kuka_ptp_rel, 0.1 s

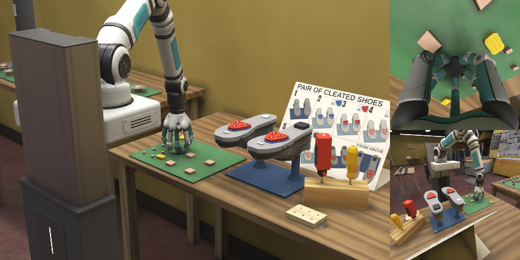R joints -25 57 100 0 23 -61, 526 214 15, 0 0 -100, 7 100 0, 39, tips 0 -29 147, 25 -8 146, 15 22 146, -15 22 146, -26 -8 147. Torso joints 763. Base. Camera -800 -1197 809, 66 66 -35, 70 -71 -2

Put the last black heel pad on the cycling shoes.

GRIP(23.8)
